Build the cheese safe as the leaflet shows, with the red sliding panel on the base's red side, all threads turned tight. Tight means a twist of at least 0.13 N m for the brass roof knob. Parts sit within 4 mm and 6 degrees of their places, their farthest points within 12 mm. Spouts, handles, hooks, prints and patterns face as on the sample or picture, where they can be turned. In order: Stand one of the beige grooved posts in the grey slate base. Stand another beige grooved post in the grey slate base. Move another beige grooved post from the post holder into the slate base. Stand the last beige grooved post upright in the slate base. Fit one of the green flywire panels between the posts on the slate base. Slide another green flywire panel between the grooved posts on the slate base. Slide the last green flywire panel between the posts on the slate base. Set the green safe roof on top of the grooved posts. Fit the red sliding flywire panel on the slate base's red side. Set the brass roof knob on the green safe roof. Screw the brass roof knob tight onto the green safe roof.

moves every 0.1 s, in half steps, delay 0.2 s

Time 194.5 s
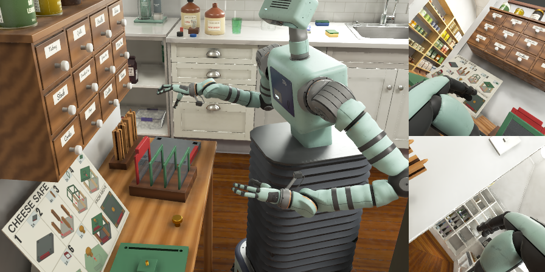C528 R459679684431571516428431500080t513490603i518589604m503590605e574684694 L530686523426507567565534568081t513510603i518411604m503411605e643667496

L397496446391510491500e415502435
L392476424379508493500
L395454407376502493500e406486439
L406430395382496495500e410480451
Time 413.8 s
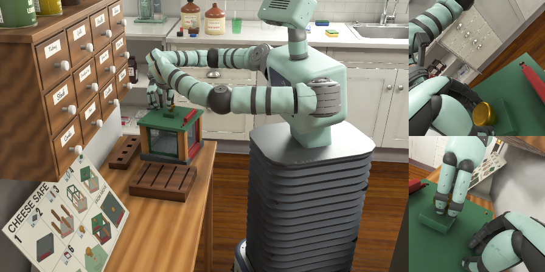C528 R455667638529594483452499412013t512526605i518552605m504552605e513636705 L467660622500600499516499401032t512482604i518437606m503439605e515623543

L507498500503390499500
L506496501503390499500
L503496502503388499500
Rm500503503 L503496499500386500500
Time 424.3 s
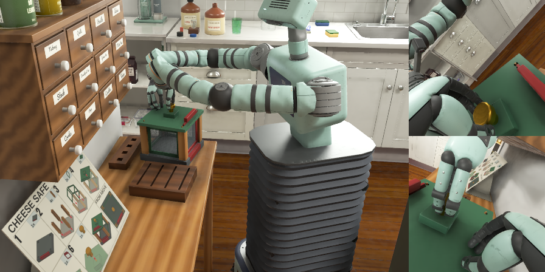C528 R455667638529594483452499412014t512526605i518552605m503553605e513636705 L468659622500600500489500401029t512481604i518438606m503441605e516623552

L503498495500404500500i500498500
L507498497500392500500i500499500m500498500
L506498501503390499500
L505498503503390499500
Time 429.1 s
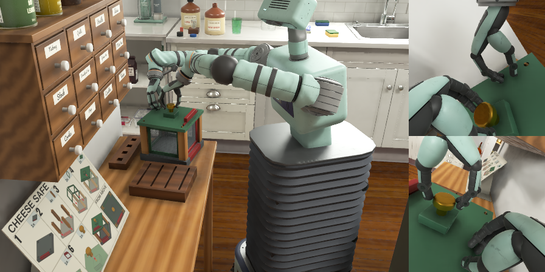C528 R455667638529594483452499412013t512526605i518552605m503552605e513636705 L468660622500600500600500504035t512484604i518436606m503437605e518601554

L500498500
Lt500496501i500506500m500505500
L501498498500502500500t501490498i499508498m500504499
L501498498500530500500t500499500i500503500m500502500
Rm500504502 L500498500500574500500t500495499i500505499m500501500
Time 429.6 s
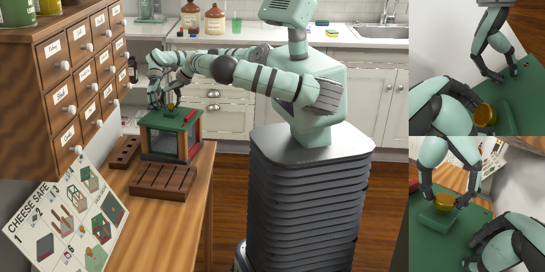C528 R455667638529594483452499412014t512526605i518552605m503553605e513636705 L468660622500600500600500500028t513481604i518439605m503440605e518601553

L500498500500602500500t501486497i500512498m500504499
L499498497500612500500t502474492i499519494m501508497
L499498497500614500500t503472490i499521493m501509497
R503508502m499504502 L498498499501614498500t502476492i499520494m500507498
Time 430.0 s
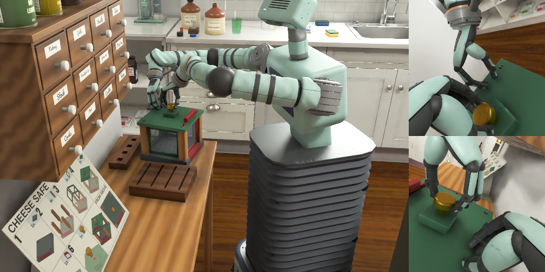C528 R455667638529594483452499412013t512526605i518552605m504552605e513636705 L468660622500600499579499439025t513479604i518440606m503442605e515610539

L499498502501612498500t499481494i500517495m500505499
L499498502502610501500t496485496i500515497m500502500
L503498502502590501500t493492498i501511498m501498501
L511500502501546498500t493496499i502509498m500496501
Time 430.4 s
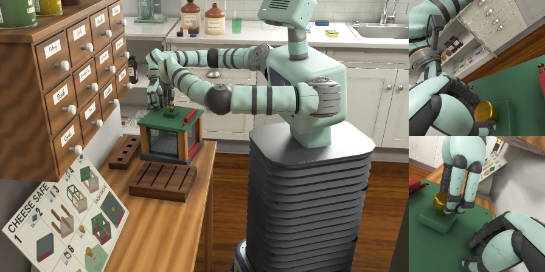C528 R455667638530594483452499412013t512526605i518552605m504552604e513636705 L467659622500600499507499400022t517477604i516439606m503446604e515622546

Rm499505503 L512500500500514500500t496500500i502508499e503492518
Lt498499500i501506499m500499500
Rm499504503 Lt501499500m500499500
L502500497i500505499
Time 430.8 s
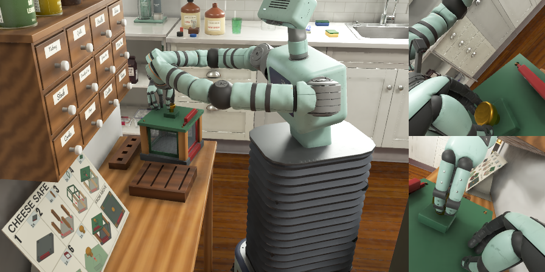C528 R455667638529594483452499412014t512526605i518552605m503553605e513636705 L468659623500600501487501401026t510480604i517439606m503442605e516621552

Lt502499500
hold
Rm499504503 L503498499500500500500
hold
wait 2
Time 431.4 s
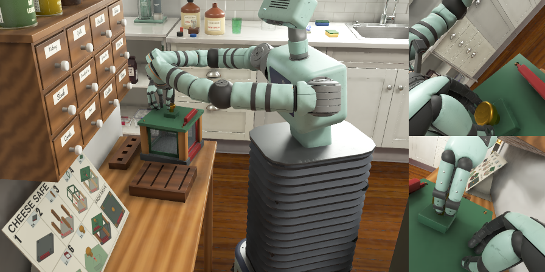C528 R455667638529594483452499412013t512526605i518552605m503552605e513636705 L467659623500600501487501401027t512481605i517440606m503442605e517621553

L503498499500500500500
hold
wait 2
L503498495500498500500i500503500
Rm499505503 L503500495497496501500t500499500i500501500
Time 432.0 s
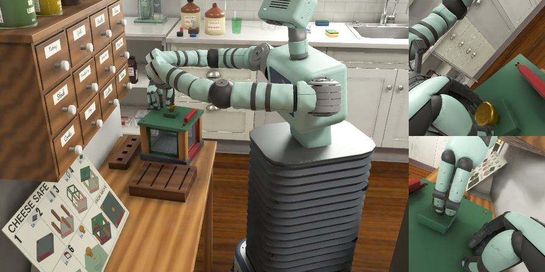C528 R455667638529594483452499412013t512526605i518552605m503552605e513636705 L467659623500600501487501401027t512481605i517440606m503442605e517621553

L503500495497496501500t500501500i500500499
L502498497500490500500t500502500i500499500m500498500e497494486
Rm500505503 L502498497500460500500t500503500i500499500m500497500e489486452
L502498497500430500500t500504500i500498500m500496500
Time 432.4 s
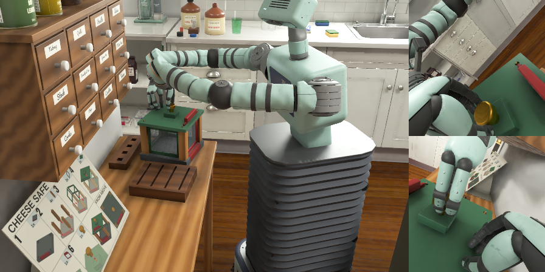C528 R455667638529594483452499412014t512526605i518552605m503553605e513636705 L467659623500600500496500400030t512482605i517438606m503441605e516620550

L505498496500416500500i500498500
L504498498502420501500
L503498499503452499500m500499500
L503496499501484498500t501500500i500501500
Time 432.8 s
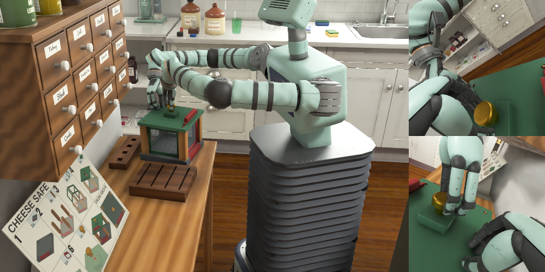C528 R455667638529594483452499412013t512526605i518552605m504552605e513636705 L468660622499600500547500412035t511485605i517436606m503438605e515611538

Rm499505503 L501498498
hold
Lt501497500i500504499m500502500
L503498499500502500500t501495499m500501500
L503498499500510500500t502482496i500512497m500505499
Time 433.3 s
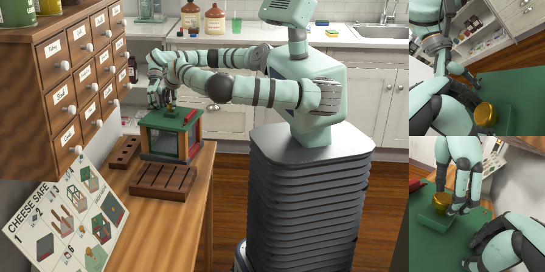C528 R455667638529594483452499412013t512526605i518552605m503552605e513636705 L468660622500600500553500415034t512484605i517437606m503437605e515610538

L500498500500540500500t503470489i500520494m500510497
L500498500500572500500t504463482i499527490m500513495
L502496501500586500500t503466484m501509497
L502496501500582500500t500467485i502528490m501507498
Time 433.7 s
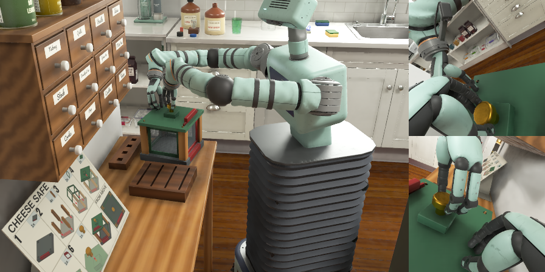C528 R455667638529594483452499412013t512526605i518552605m503552605e513636705 L468660622500600500527500404023t516477603i515439605m503445603e515616540

Rm499507503 L505498503500552500500t495472488i505525492m501505498
Rm499507503 L510498503500522500500t491479492i503522494m501502499
Lt488485495i496516496m501497501
Rm499507503 L507498500500502500500t486490497i499513497m501496501
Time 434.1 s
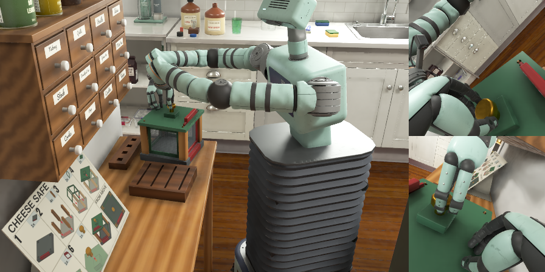C528 R455667638529594483452499412013t512526605i518552605m504552605e513636705 L467659622500600500488500401021t522476603i520438605m503447603e516620552

L503498499500500500500t488494498i500510498m501496501
Li500510498
Rm499507503 Lt497495499m501500500
Lt501496500
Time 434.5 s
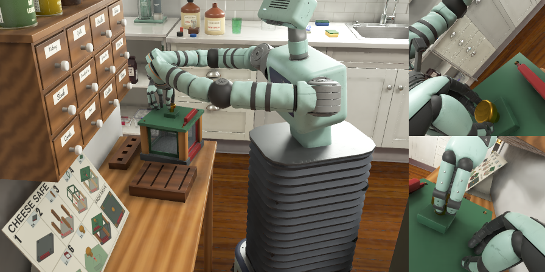C528 R455667638529594483452499412014t512526605i518552605m503553605e513636705 L467659622500600500488500401023t510476603i518438605m503443604e516620552

L502498497500500500500m500501500
Lt502495499
Lt502493499i499511498m499502500
Lt503493499
Lt503494499
L504498498t501497499i500505499m501500500
L507500497500498500500t499500500i501500500m501499500
Rm499506503 Lt500501500i501499500m500498500
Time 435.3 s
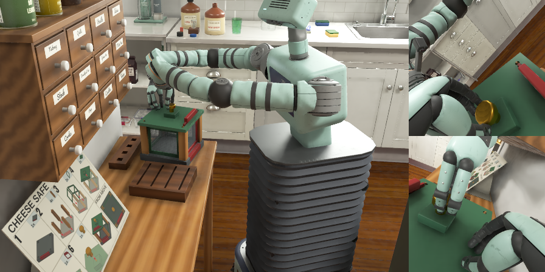C528 R455667638529594483452499412014t512526605i518552605m503553605e513636705 L467659623500600500488500401022t509477604i518439605m503444604e516620552

L504500498500496500500t501502500i500498500m500497500
L501498498498468499500t501502500i500498500m500497500
L502498497497430501500t501503500i500497500m500496500
L505498496502434501500t501503500
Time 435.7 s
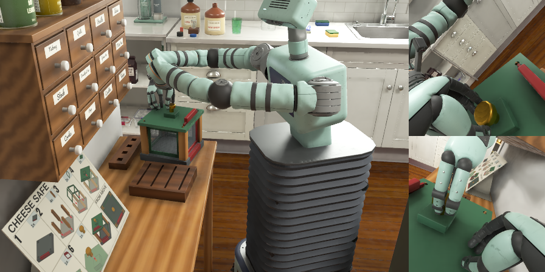C528 R455667638529594483452499412014t512526605i518552605m503553605e513636705 L467660622500600500493500400027t508479604i518437606m504442605e516620548

L505498499504470500500t502504500i500500499
Rm500506503 Lt503503501i500502500m500498501
Lt503503501
hold
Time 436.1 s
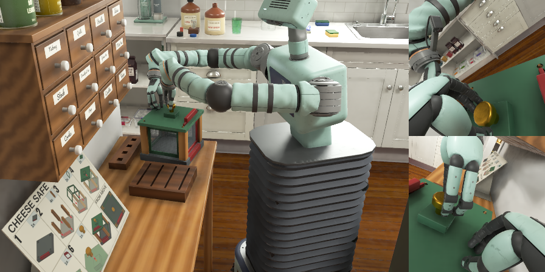C528 R455667638529594483452499412014t512526605i518552605m503553605e513636705 L468660622500600500528501404033t510482604i518435605m504438605e515617540

hold
Rm499505503 Lt501496500i500504500m500504500
L503496499t501494500i500506500m500505500
Li500506500m500506500
L501498498500502500500t500499500i500501500m500506500
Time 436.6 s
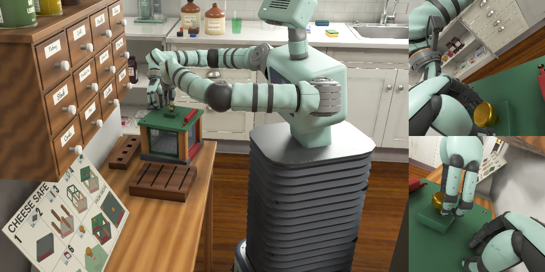C528 R455667638529594483452499412014t512526605i518552605m504553605e513636705 L468660622500600501528501404030t512482605i518439606m504440606e515617540

L501498498500516500500t501492498i499507498m500502499
L503498499500530500500t502476492i499517495m500506497
L503498499500536500500t504464484i499526490m500510495
L503498499500536500500t503470487i499523492m500508496
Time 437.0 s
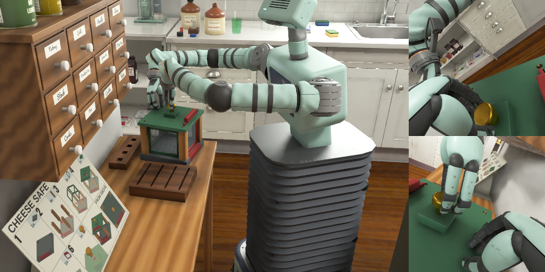C528 R455667638529594483452499412014t512526605i518552605m503553605e513636705 L468659622500600501520501402026t513480605i518439606m504443605e515619542

L503498499498536499500t502467485i499526490m501509496
L504496500500534500500t501465483i500529489
L504498500499522502500t500464481i501531487m501510496
Lt498464481
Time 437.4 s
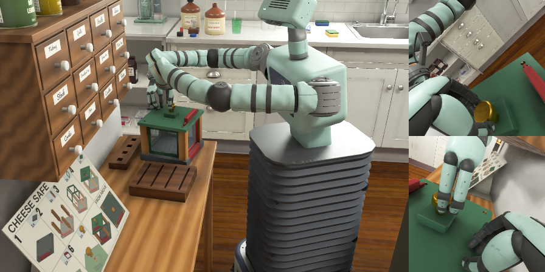C528 R455667638529594483452499412014t512526605i518552605m503552605e513636705 L467660622501600500493500400022t517478604i515439605m503446604e516620550

L505498499500502500500
Rm499506503 Lt496464482m501508497
R503498499500500500500 L504498498500500500500t495465482i501530488m501507497
hold
